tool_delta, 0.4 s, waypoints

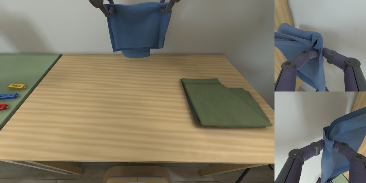R 101 103 570, -26 54 80, 0 83 -56, 4, tips 0 4 143, 0 25 145. L -104 117 563, 26 54 80, 0 -83 56, 0, tips 0 8 144, 0 -8 142. Base. Head 0 49. Camera 1238, 0 76 66, 100 0 0

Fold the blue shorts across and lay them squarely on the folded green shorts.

R498500501500500500496t500526481i500458478 L502500499500500500499t500472482i500534477 B497488500 E499500
